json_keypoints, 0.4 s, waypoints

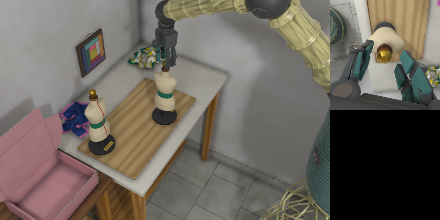R 720 -479 356, 0 0 -100, 64 -77 0, 53. Base. Camera 695 712 1276, 1 -70 -72, -100 -3 1
{"arm": {"points": [719.9, -479.6, 476.4, 696.8, -451.3, 356.4, 743.3, -507.4, 356.4]}, "base": [0.0, 0.0, 0.000]}

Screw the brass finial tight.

{"arm": {"points": [676.5, -461.6, 540.0, 668.6, -437.2, 415.6, 721.6, -500.2, 427.7]}, "base": [0.2, 0.0, 0.000]}
